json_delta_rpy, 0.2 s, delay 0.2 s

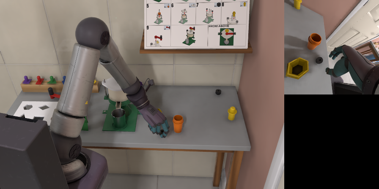R 404 -209 53, 0 0 -100, -34 -94 0, 40, tips 15 19 124, 24 75 126, 6 74 125, -10 40 66, -22 39 59. Base. Camera -479 -457 952, 75 26 -61, 29 -96 -5

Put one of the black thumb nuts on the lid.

{"arm": {"position": {"x": 13.8, "y": -5.1, "z": -2.9}}}
